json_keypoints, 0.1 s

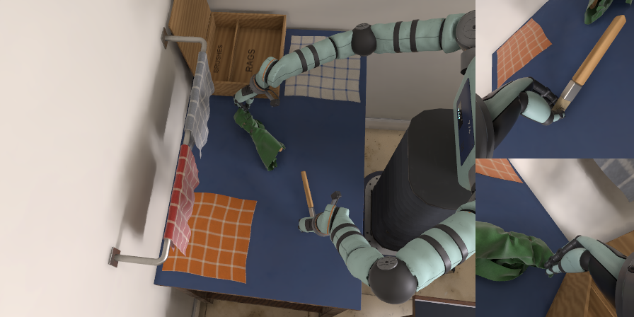R 698 -146 65, 0 0 -100, 98 18 0, 0, tips 10 33 106, 19 38 104, 5 45 107. L 446 225 27, -30 -15 -94, -95 -9 31, 5, tips 11 -29 104, 16 -47 105, 2 -46 104. Base. Camera 519 560 1364, 13 -37 -92, -99 -12 -9
{"right": {"points": [698.8, -146.0, 184.5, 688.4, -147.8, 64.6, 708.1, -144.3, 64.5], "thumb": [10.2, 33.3, 105.8], "index": [19.0, 38.2, 104.2], "middle": [4.8, 44.7, 107.0]}, "left": {"points": [481.7, 243.2, 140.3, 434.1, 224.0, 31.1, 458.1, 226.4, 23.1], "thumb": [11.1, -28.7, 104.2], "index": [16.4, -47.5, 105.0], "middle": [2.0, -45.8, 104.3]}, "base": [0.0, 0.0, 0.000]}

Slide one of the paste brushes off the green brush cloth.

{"right": {"points": [698.7, -145.8, 185.1, 688.4, -147.6, 65.2, 708.0, -144.1, 65.1], "thumb": [15.0, 58.0, 96.8], "index": [15.6, 27.3, 98.4], "middle": [4.4, 34.3, 101.8]}, "left": {"points": [476.7, 266.2, 140.4, 430.1, 251.4, 30.4, 449.0, 252.1, 24.0], "thumb": [9.9, -48.6, 96.3], "index": [16.5, -37.4, 101.0], "middle": [3.7, -36.6, 99.6]}, "base": [0.0, 0.1, 0.000]}
